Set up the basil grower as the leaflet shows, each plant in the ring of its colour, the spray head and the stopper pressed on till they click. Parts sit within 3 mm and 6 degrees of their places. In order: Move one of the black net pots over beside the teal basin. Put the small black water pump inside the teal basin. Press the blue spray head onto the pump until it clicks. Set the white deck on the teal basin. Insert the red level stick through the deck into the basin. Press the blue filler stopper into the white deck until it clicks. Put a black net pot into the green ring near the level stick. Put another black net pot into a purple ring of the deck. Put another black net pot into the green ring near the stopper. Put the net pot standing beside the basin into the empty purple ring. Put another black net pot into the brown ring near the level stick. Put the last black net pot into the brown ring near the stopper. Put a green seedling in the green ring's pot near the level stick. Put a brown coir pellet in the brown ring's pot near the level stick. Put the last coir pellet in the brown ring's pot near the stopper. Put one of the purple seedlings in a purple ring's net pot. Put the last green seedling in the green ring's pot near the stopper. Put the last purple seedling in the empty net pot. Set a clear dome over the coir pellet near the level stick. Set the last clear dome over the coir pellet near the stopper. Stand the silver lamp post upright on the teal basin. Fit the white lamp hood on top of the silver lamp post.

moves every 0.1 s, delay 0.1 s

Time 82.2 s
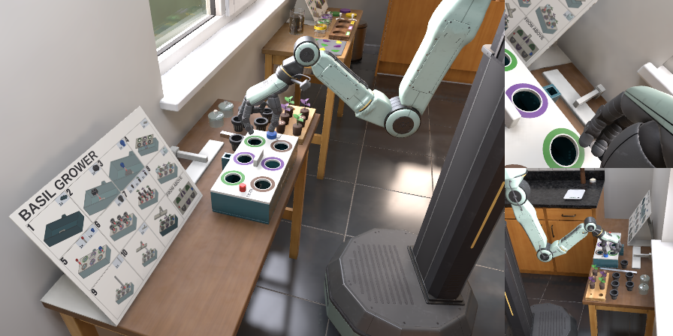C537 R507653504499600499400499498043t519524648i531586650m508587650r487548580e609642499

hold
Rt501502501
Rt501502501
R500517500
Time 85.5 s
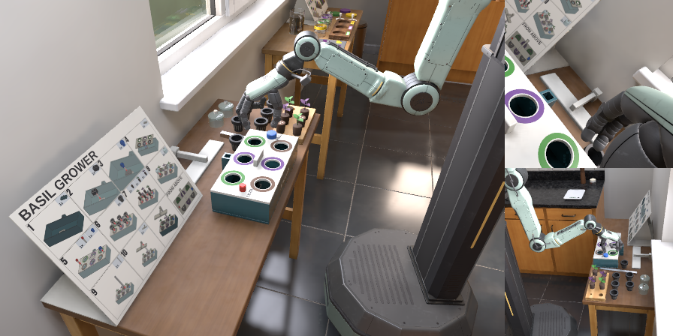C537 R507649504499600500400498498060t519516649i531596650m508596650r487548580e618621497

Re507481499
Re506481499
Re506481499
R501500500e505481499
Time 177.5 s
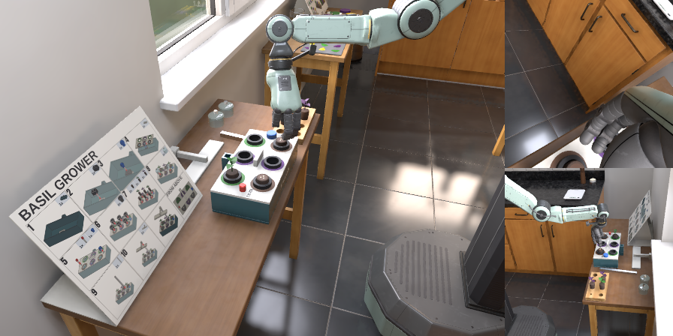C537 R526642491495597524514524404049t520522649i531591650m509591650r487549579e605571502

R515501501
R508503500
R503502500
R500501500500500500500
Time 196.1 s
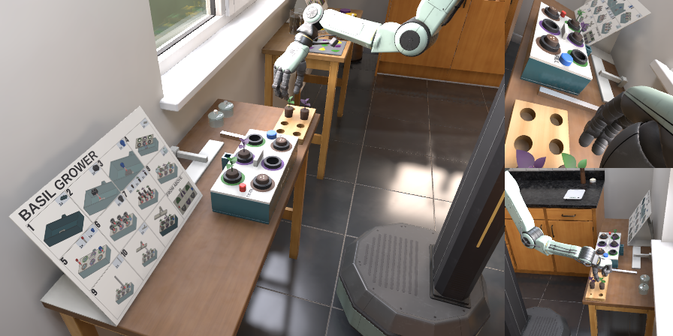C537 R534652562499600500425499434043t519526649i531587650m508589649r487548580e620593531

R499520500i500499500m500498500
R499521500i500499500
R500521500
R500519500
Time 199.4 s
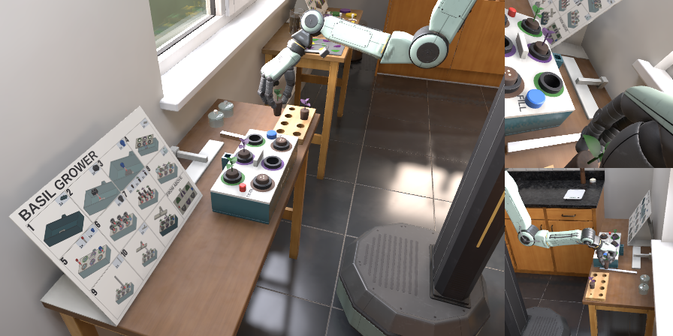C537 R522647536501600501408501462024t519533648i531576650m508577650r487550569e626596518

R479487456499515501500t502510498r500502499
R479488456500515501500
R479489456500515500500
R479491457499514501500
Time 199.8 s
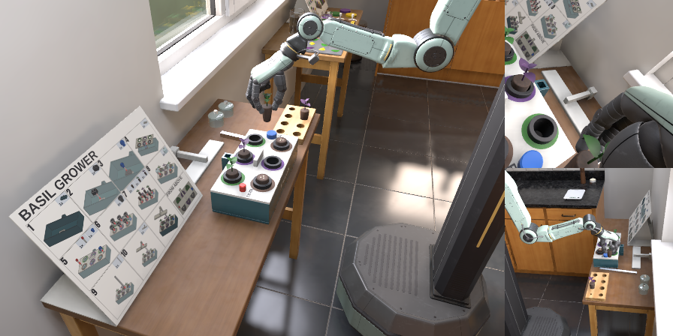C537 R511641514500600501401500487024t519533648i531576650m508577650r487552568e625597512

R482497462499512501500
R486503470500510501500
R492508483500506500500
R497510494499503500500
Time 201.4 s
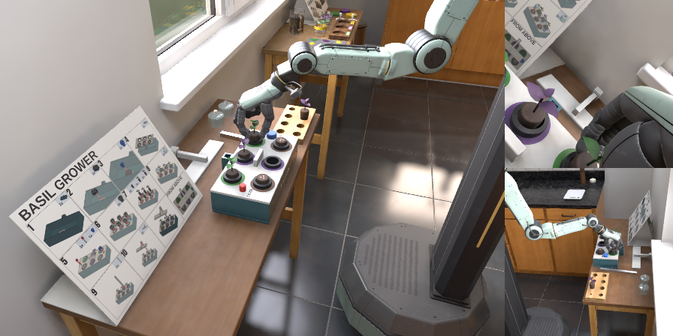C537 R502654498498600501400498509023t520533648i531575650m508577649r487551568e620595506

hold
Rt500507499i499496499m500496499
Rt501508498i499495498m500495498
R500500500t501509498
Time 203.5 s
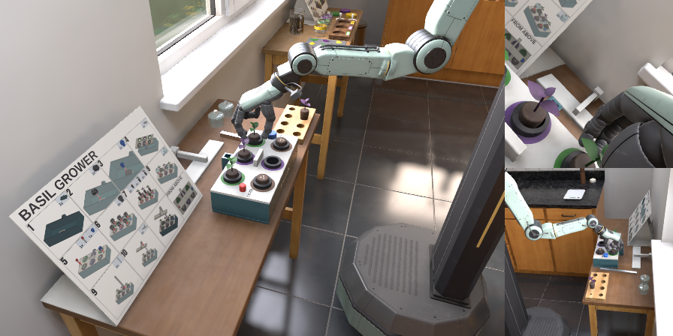C537 R502654498498600501400497509042t519525649i531586650m508587650r487549578e620595506

R501481501
R504471505500499500500
R508466511500498500500
R518474523500495501500
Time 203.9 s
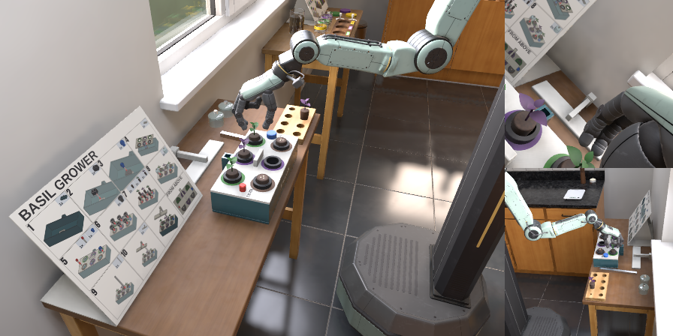C537 R503644499497600501400497508043t519525649i531587650m508587650r487549579e621596506

R528486534499491502500
R532494539499490503500
R532498540499490503500
R531500540499490503500
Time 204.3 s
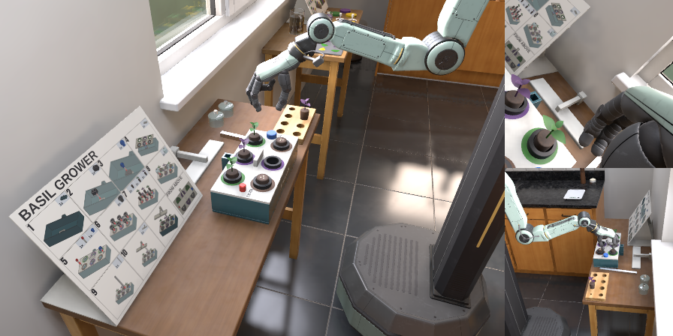C537 R515638514493600499400492495043t519525649i531587650m508587650r487549579e631598510

R531501540500490503500
R531502540500490503500
R531503541499490503500
R531505541499490502500
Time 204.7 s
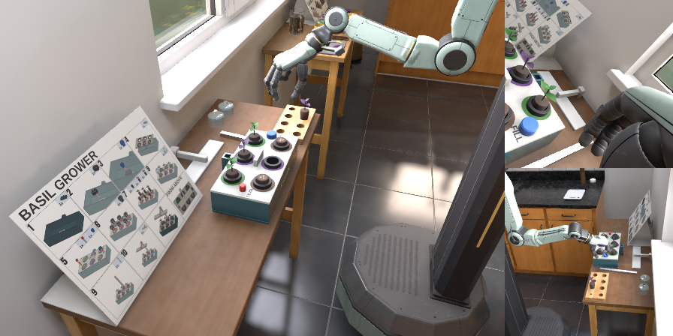C537 R529638532487599496403487480043t519525649i531587650m508587650r487549579e641599510

R531507540500490502500
R530511539500491502500
R529515537500491502500
R523519530499491502500
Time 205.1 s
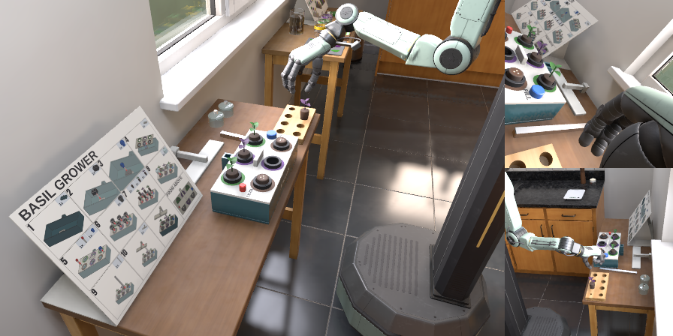C537 R542642549483598493408481465043t519525649i531587650m508587650r487549579e643599511

R517523522499493501500
R509521512500496500500
R503516505501498500500
R501509501
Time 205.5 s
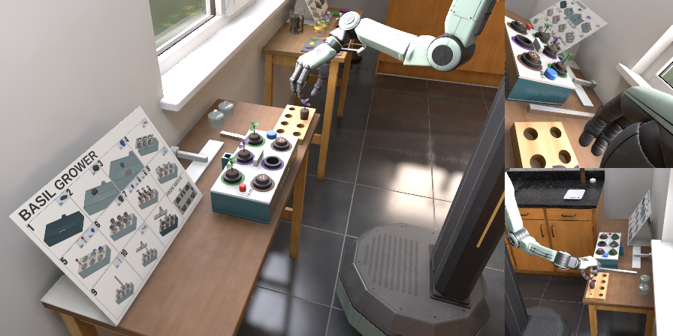C537 R548649557480598490412478458043t519525649i531587650m508587650r487549579e641599515

hold
hold
R499507500
R499515500500499499500
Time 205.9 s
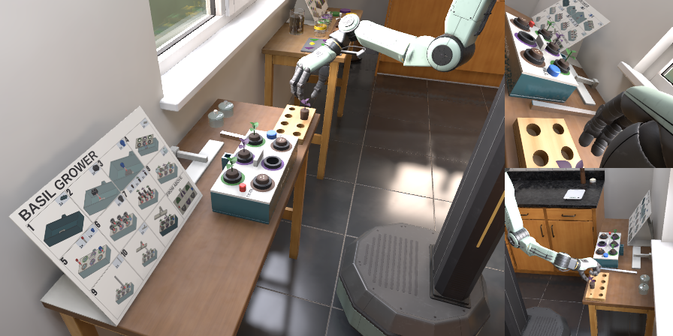C537 R548652557481598491412479457043t519525649i531587650m508587650r487549579e641599515

R499520500
R500521500
R500520500
R500519500
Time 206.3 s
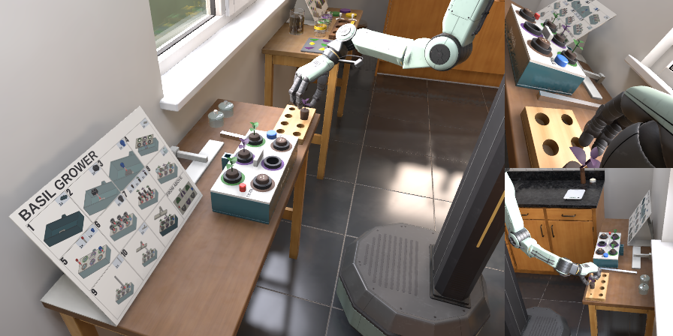C537 R548660557482598491413479456043t519525649i531587650m508587650r487549579e639598517

R500515500
R500509500
R500504500
hold
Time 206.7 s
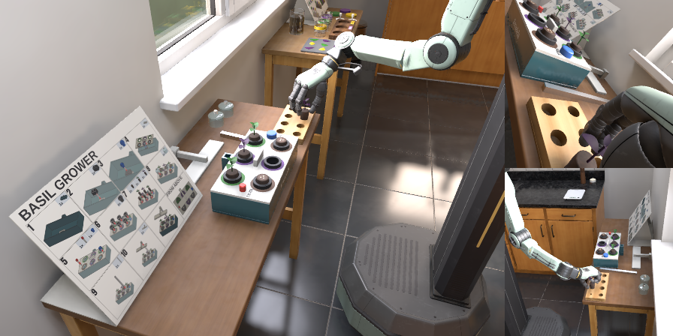C537 R548667557482598491413479456043t519525649i531587650m508587650r487549579e639598518

hold
Rt500502500i500498500m500498500
Rt500506500i500495500m500495500
hold
Rt500505500i500495500m500495500
Rt500504500i500495500m500495500
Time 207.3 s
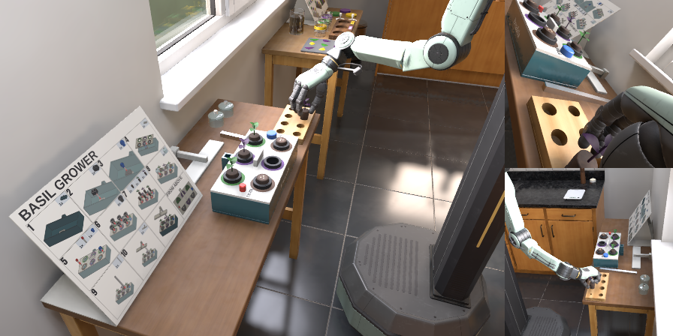C537 R548667557482598491412479456034t520530649i531583650m508583650r487549579e639598518

Rt500504500i500495500m500495500
Rt500504500i500495500m500495500
Rt500501500i499500500m500499500
Rt500505498i499499499m500499499
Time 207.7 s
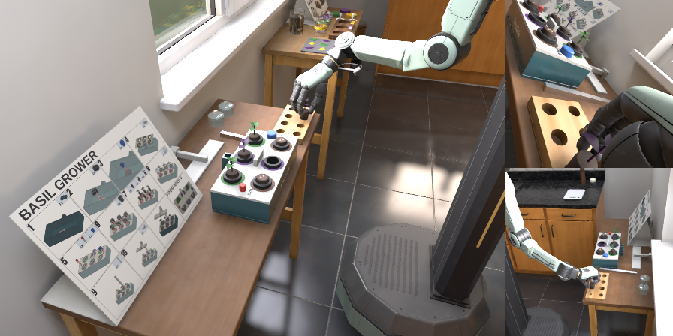C537 R548667557482598491412479456027t520532649i531578650m508578650r487549579e639598518

Rt501509498i499497499m500497499r500500497
R500499500t501511497i500495499m500495498
R500489500r500500496
R499478498500501500500i499494499r500500497
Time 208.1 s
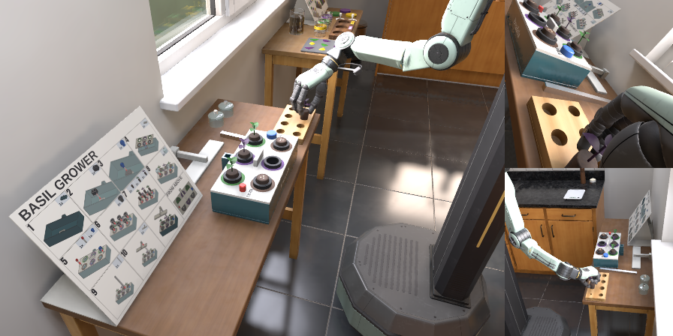C537 R548667557482598491412479456025t520534648i531578650m508578650r487549577e639598518

R495470487500504500500r500500497
R491467475499508500500r500500497
R488471464500510500500r500500497
R485476457500511500500t500510498r500501497
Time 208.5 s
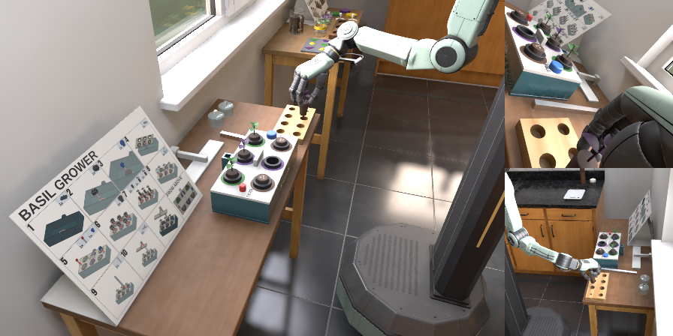C537 R546655552481598492410480462025t520534648i531578650m508578650r487549573e643599512

R485481456500511501500r500501497
R485484457500511501500
R485487458499510501500r500501497
R485489459499509501500
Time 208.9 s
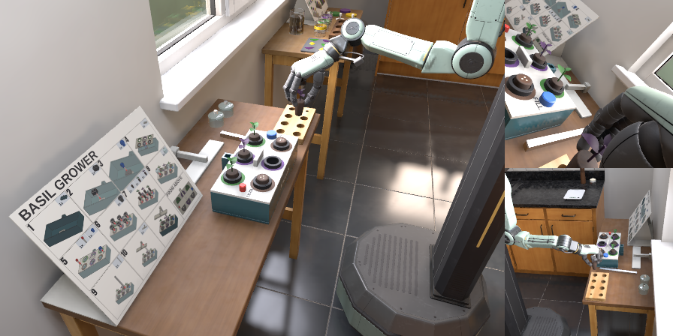C537 R540646535481598496405480476025t519534648i531578650m508578650r487550570e653599505

R485490460500509501500
R486491461500509501500t501510498r499501499
R486491461499509501500
R486492461499509501500
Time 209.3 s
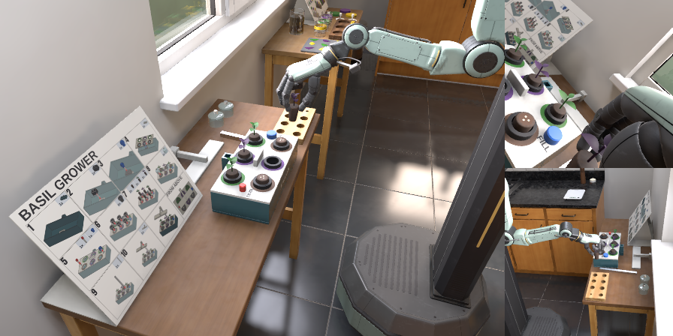C537 R533641517480598499402480491025t519534649i531578650m508578650r487551568e657599506

R486492461499509501500
R486493460499509501500
R485493458500510500500
R484495456500510500500
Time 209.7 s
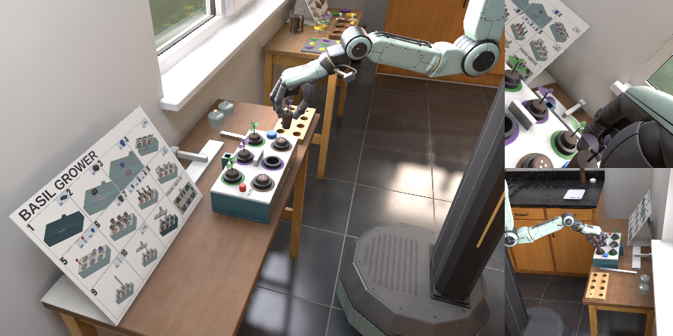C537 R526637497479598502402479507025t519534649i531578650m508578650r486551567e653599509

R482497453499511501500
R483501453499511500500
R485508460499509500500
R489514470499507500500
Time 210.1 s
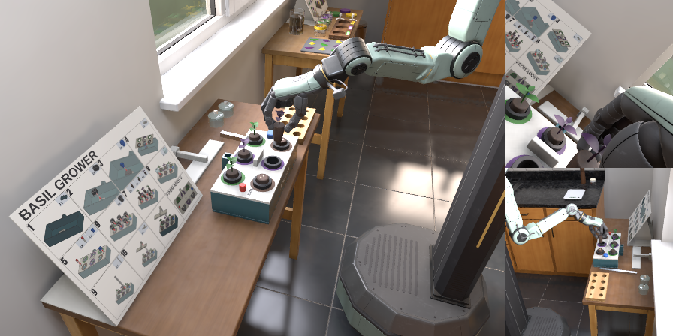C537 R519636477479598505405479523025t519534649i531578650m508578650r486551567e639599505

R495515484500505500500
R499513495500503500500
R500507500
hold
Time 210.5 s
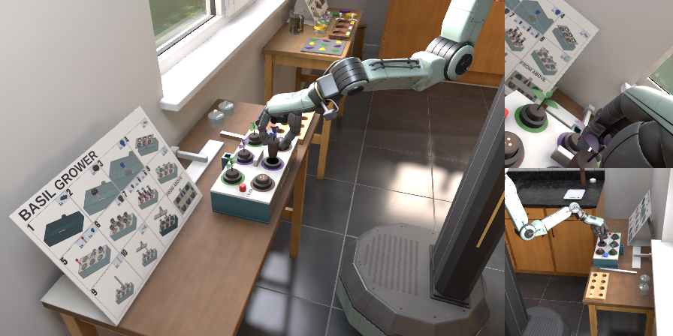C537 R516643468480598507408479531025t519534649i531578650m508578650r486551567e632598500

hold
hold
R499508501498498498500
R498515502496497496500
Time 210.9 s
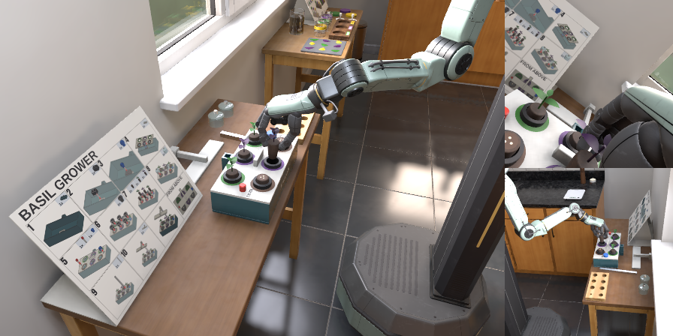C537 R516643468480598507407479531025t519534649i531578650m508578650r486551567e632598500

R499518502
R500518500498499499500
R500514500
R500509500
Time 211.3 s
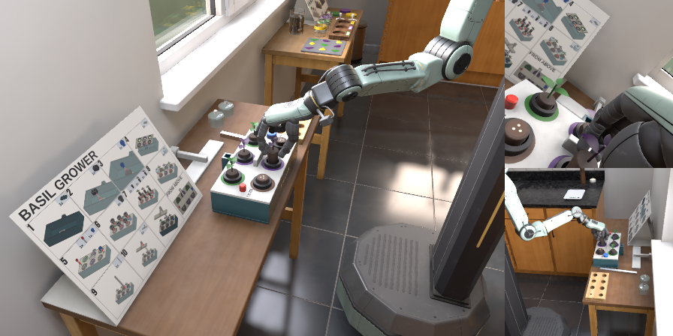C537 R515651468484599502406484529025t519534649i531578650m508578650r486551567e632598501

hold
hold
hold
hold
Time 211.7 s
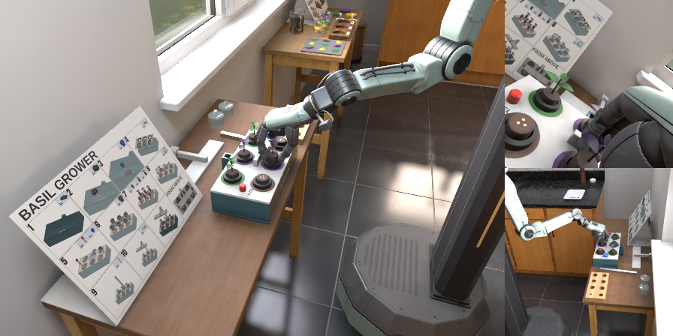C537 R515653468484599502406484529025t519534649i531578650m508578650r486551567e632598501

Rt501505499i500497499m500498499
Rt500499500i500499500m500499500
Ri500501500m500501500
hold
Rt500500499i500502500m500502500
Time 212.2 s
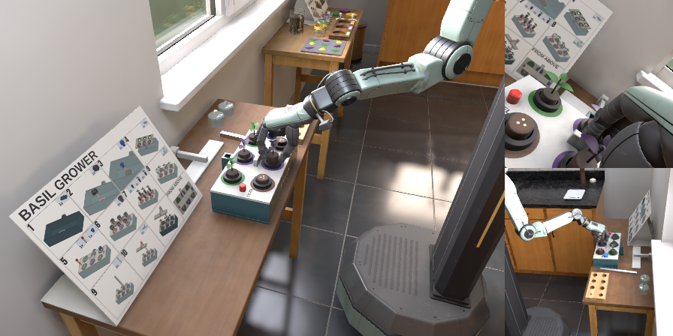C537 R515653468484599502406484529026t519532649i531578650m508578650r486551567e632598501

Rt500499500i500502500m500502500
Rt500495500i500506500m500505500r500499502
Rt500492500i500508500m500508500r500498506
Rt500490500i500510500m500510500r501497508
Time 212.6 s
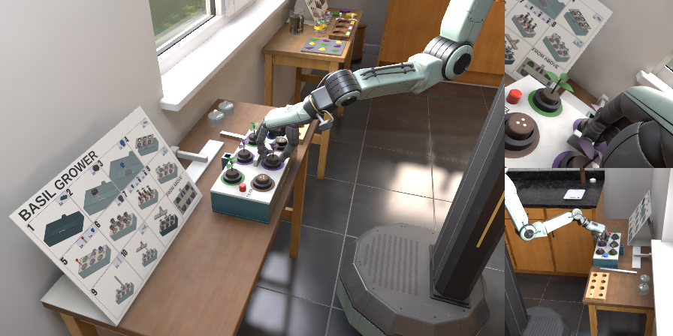C537 R515653468484599502406484529031t519531649i531581650m508581650r486551567e632598501

Rt500489500i500510500m500511500r501498508
Rt500489500i500511500m500511500r501499506
Rt500490500i500512500m500510500r500500504
Ri500512500m500509500
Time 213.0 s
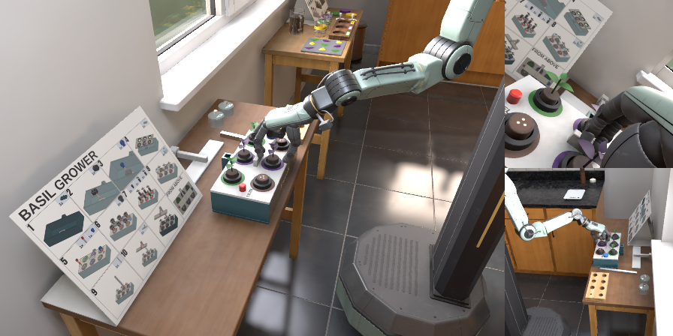C537 R515653468484599502406484529055t519518649i531591650m508593650r487548577e632598501

Ri500506499m500508500
Ri500501500m500503500r500500501
Ri500498500
R501496500
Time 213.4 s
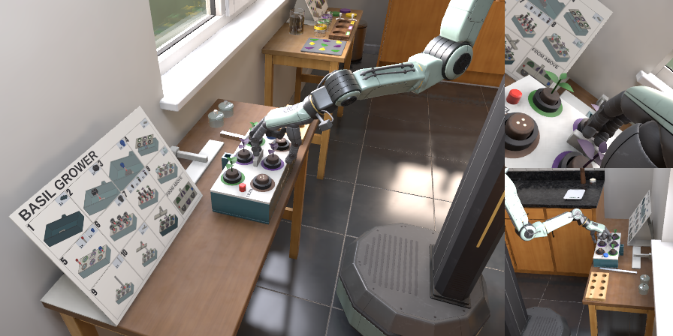C537 R515653468484599502406484529071t519512649i531602650m508602649r487548579e632598501

R501489500m499499501
R500483500m500499500
R500479500
R500480500m500499500
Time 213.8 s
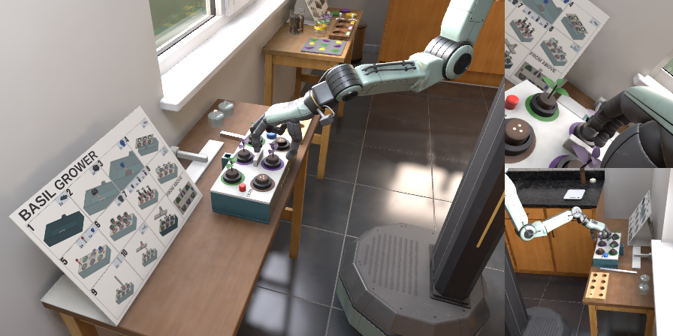C537 R515648468483599502406484529070t519512649i531600650m508601650r487548580e632598501

R500485500
R500491500
hold
hold
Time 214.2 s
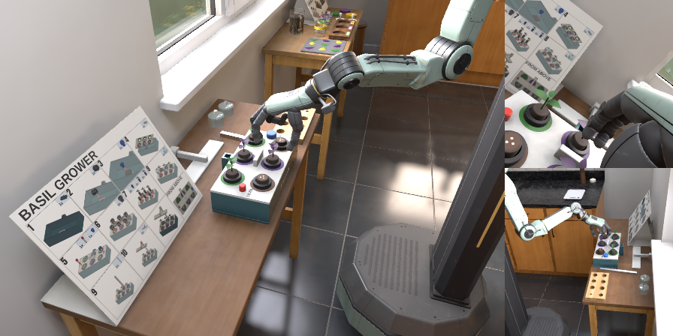C537 R515642469484599502406484529070t519512649i531600650m508601650r487548580e632598501

hold
R499499500
hold
Re499505499
Re499509499
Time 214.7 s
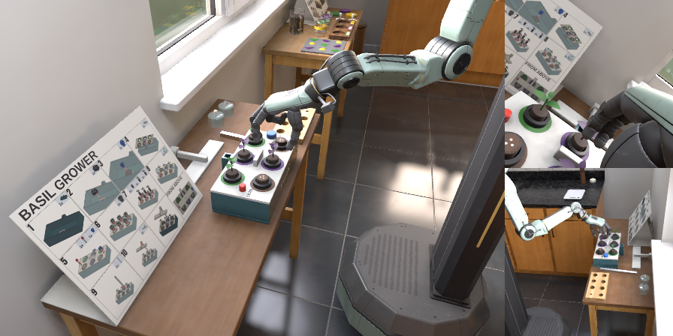C537 R515641468484599502406484529069t519512649i531600650m508600650r487548580e631598501

Re499511499
R500499500e499512499
Re498514499
Re497515498
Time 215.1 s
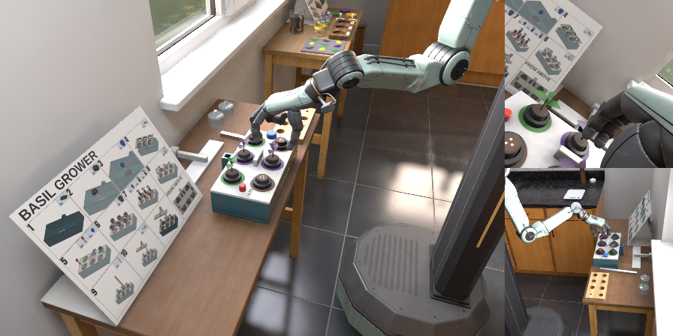C537 R515641469483599502406484529069t519512649i531600650m508600650r487548580e631602500

Re497517498
Re496518498
Re496519498
R500500500501501500500e495519497
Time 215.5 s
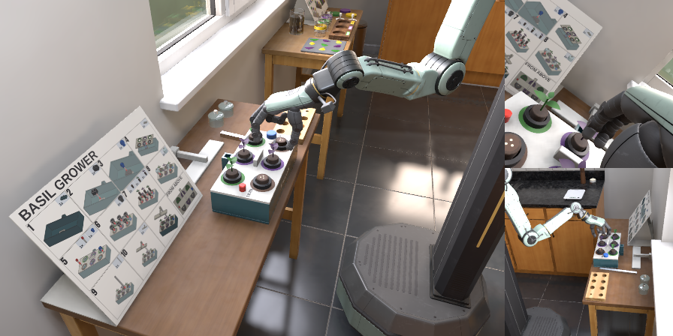C537 R515641468483599502406484529069t519512649i531600650m508600650r487548580e630610500

Re495519497
R500499500500500500500e494518497
Re494518497
Re493518497
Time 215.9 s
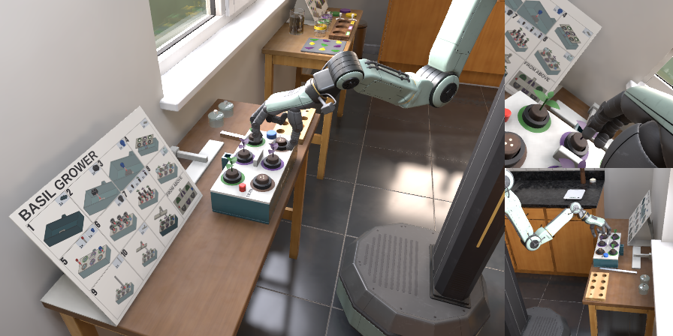C537 R515641468483599502406483530069t519512649i531600650m508600650r487548580e628618499

Re493518496
Re492518496
Re492518496
R500501500e492516496
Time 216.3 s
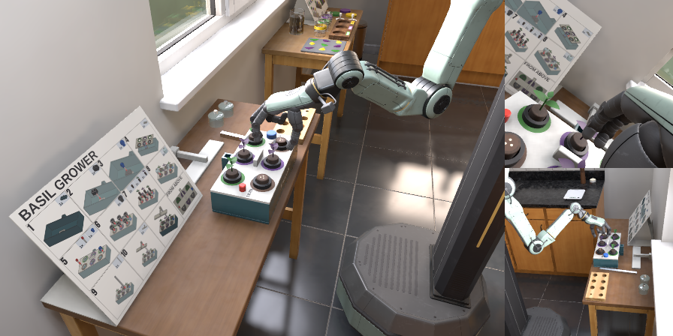C537 R515641469483599502406483530069t519512649i531600650m508600650r487548580e625627497

Re493513497
Re494510497
Re496508498
hold
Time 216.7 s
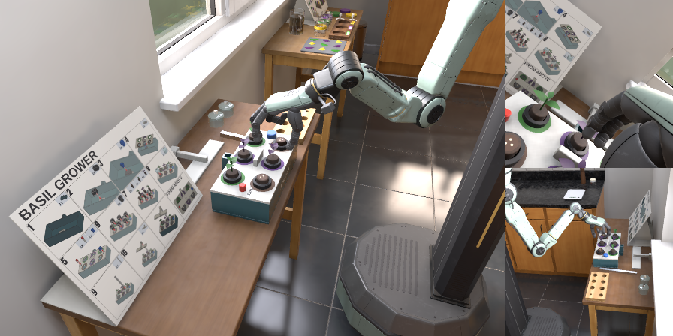C537 R515642469483599502406483530069t519512649i531600650m508600650r487548580e622633496

R500501500e498504499
hold
hold
hold
